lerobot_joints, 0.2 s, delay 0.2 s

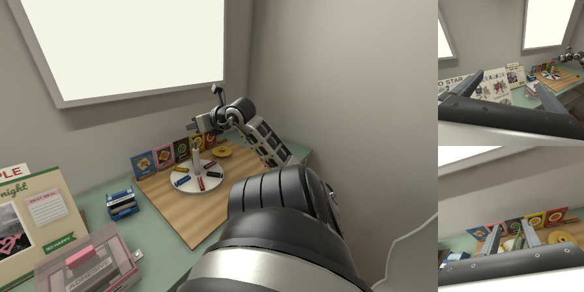R joints -32 44 72 130 -127 70 15, 327 -569 205, 82 -40 -40, -44 -90 -1, 44. L joints 19 57 46 135 -63 74 -10, 303 240 379, 60 -79 -11, -79 -57 -22, 110. Torso joints 274. Base. Head -70 28. Camera 70 -86 415, 29 -83 -47, -94 -33 0
{"right_j1.pos": -31.8, "right_j2.pos": 43.9, "right_j3.pos": 71.9, "right_j4.pos": 129.8, "right_j5.pos": -126.5, "right_j6.pos": 70.3, "right_j7.pos": 15.1, "right_grip.pos": 40, "left_j1.pos": 18.8, "left_j2.pos": 57.3, "left_j3.pos": 46.1, "left_j4.pos": 135.4, "left_j5.pos": -63.0, "left_j6.pos": 73.8, "left_j7.pos": -10.4, "left_grip.pos": 100, "t1.pos": 274.1, "forward.pos": 0.0, "left.pos": 0.0, "turn_left.pos": 0.0, "pan.pos": -70.4, "tilt.pos": 28.3}

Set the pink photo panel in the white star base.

{"right_j1.pos": -31.5, "right_j2.pos": 42.2, "right_j3.pos": 72.4, "right_j4.pos": 130.0, "right_j5.pos": -125.1, "right_j6.pos": 68.0, "right_j7.pos": 12.5, "right_grip.pos": 40, "left_j1.pos": 18.8, "left_j2.pos": 57.3, "left_j3.pos": 46.1, "left_j4.pos": 135.4, "left_j5.pos": -63.0, "left_j6.pos": 73.8, "left_j7.pos": -10.4, "left_grip.pos": 100, "t1.pos": 274.0, "forward.pos": 0.0, "left.pos": 0.0, "turn_left.pos": 0.0, "pan.pos": -70.3, "tilt.pos": 28.3}
